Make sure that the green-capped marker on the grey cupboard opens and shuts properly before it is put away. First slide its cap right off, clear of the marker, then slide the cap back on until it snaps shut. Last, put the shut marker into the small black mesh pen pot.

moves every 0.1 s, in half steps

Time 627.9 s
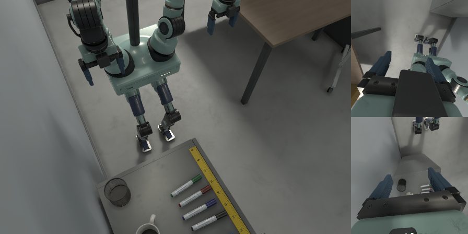C559 R448663382500600500588500547094e427637446 L549681460500600500412500453094e512637523

hold
R500502500
Re499490506 L500502500e498492502
Re498480510 Le497484504
Re499466516 L500502500e495472503
R500502500e501456518 Le495464505
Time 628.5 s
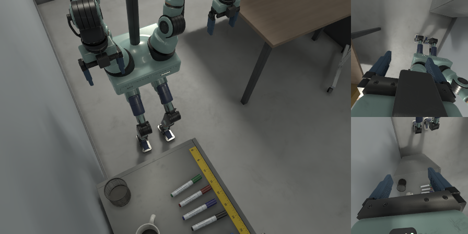C559 R448664382500600500588500547094e426634447 L549681460500600500412500453094e512635523

Re504448523 L500502500e495456505
Re506442523 Le495452505
R500502500e508438522 Le495448503
Re510436520 Le496446501
Re511438518 L500500500e496448499
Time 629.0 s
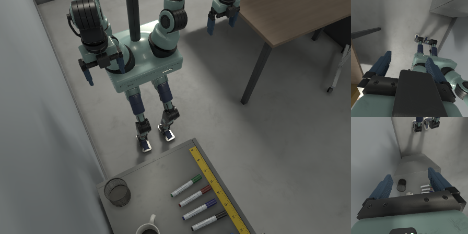C559 R448664382500600500588500547094e427623451 L549681460500600500412500453094e511626524

R500500500e512444514 Le496454499
R500498500e510454510 Le498462498
Re509464508 L500498500e498470498
R500498500 Le500480498
hold
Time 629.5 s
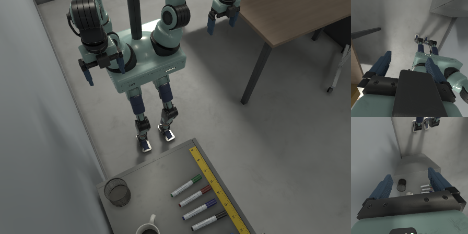C559 R448664381500600500588500547094e429613454 L549681460500600500412500453094e510618524

hold
hold
hold
hold
hold
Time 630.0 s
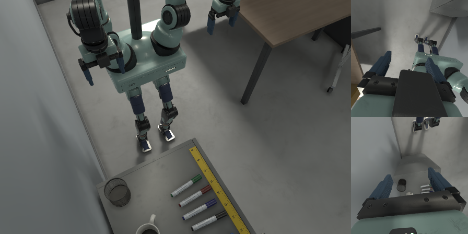C559 R448663382500600500588500547094e430613454 L549681460500600500412500453094e510618524

hold
Re490500498
Re471500493
Re454502487
Re446502482
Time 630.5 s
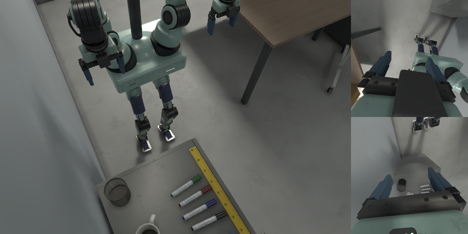C559 R448663382500600500588500547094e426613453 L549681460500600500412500453094e510618524

Re447504480
Re451506481
Re455506479
Re459506480
Re465506481
